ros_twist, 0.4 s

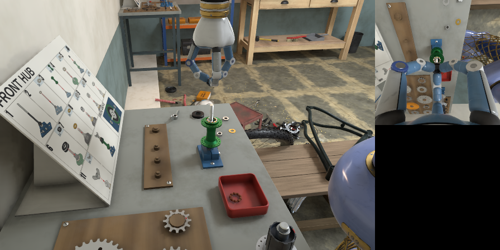R 350 -319 199, -1 -1 -100, -69 72 0, 12, tips 0 -14 132, 12 6 132, -13 7 132. Base. Camera 619 215 451, -31 -79 -53, -93 37 -1

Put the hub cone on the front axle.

twist: {linear: {x: 0.019, y: 0.051, z: -0.055}, angular: {x: 0.00, y: -0.01, z: 0.01}}
gripper: {position: 0.000}
thumb: {thumb_x: 0.000, thumb_y: 0.000, thumb_z: 0.000}
index: {index_x: 0.000, index_y: 0.000, index_z: 0.000}
middle: {middle_x: 0.000, middle_y: 0.000, middle_z: 0.000}
cmd_vel: {linear: {x: 0.000, y: 0.000}, angular: {z: 0.000}}
